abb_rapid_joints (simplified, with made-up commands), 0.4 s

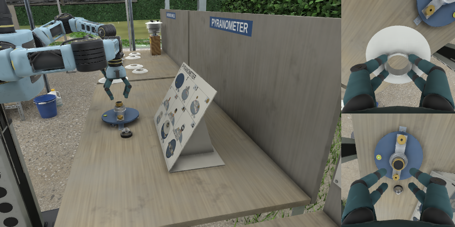R joints 94 18 -94 97 -85 87 -105, 427 -3 135, -1 0 -100, 100 6 -1, 45, tips 18 -31 131, 19 31 131, -19 31 131, -19 -31 131. L joints 122 60 -119 117 -77 82 -87, 423 241 166, 0 0 -100, -76 -65 0, 40, tips 20 28 130, 19 -28 131, -19 -28 131, -19 28 131. Torso joints 722. Base. Camera 369 -1072 498, 25 88 -41, 96 -28 -3
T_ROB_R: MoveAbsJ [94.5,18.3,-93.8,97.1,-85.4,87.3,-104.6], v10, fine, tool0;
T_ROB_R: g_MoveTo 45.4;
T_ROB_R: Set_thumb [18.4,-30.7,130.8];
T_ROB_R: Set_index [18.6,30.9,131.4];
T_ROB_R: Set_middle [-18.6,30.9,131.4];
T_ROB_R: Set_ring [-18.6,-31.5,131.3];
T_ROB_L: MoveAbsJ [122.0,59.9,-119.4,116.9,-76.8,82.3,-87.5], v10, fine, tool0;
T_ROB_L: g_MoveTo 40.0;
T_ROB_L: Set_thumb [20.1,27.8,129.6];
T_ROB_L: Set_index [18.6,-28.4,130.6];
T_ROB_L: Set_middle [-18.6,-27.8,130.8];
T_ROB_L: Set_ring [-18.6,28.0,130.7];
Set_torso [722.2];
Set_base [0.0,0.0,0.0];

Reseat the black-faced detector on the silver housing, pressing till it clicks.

T_ROB_R: MoveAbsJ [91.3,17.9,-96.4,96.7,-88.8,84.1,-104.6], v80, fine, tool0;
T_ROB_R: g_MoveTo 43.4;
T_ROB_R: Set_thumb [18.4,-30.2,131.8];
T_ROB_R: Set_index [18.6,29.8,131.4];
T_ROB_R: Set_middle [-18.6,29.8,131.4];
T_ROB_R: Set_ring [-18.6,-29.6,131.3];
T_ROB_L: g_MoveTo 25.0;
T_ROB_L: Set_thumb [18.8,3.2,121.1];
T_ROB_L: Set_index [14.6,9.5,113.6];
T_ROB_L: Set_middle [-22.6,10.2,112.8];
T_ROB_L: Set_ring [-22.6,-10.0,113.7];
